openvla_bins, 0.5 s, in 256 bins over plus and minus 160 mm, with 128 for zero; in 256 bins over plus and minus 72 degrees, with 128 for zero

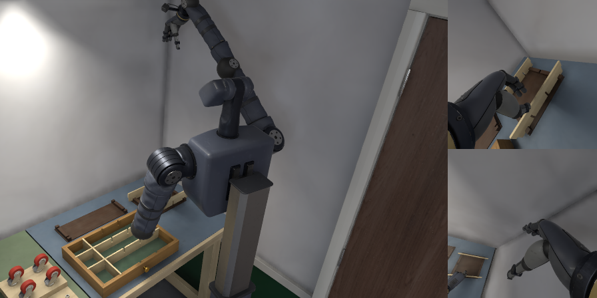R -231 -467 1768, -12 87 49, -57 -46 68, 96, tips 15 -12 123, 21 106 124, 4 106 125, -13 107 122, -28 104 102. L -281 217 1987, -15 77 62, 28 64 -72, 24, tips 15 -27 124, 21 -67 126, 4 -65 125, -9 -33 67, -20 -33 62. Base. Camera 1301, 12 -86 -49

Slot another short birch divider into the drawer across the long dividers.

128 128 128 128 128 128 255 128 128 128 128 128 128 128 128 128 128 128 128 128 128 128 139 121 140 130 110 119 63 128 128 128 128 128 128 128 128 128 128 128 128 128 128 128 128 128 128
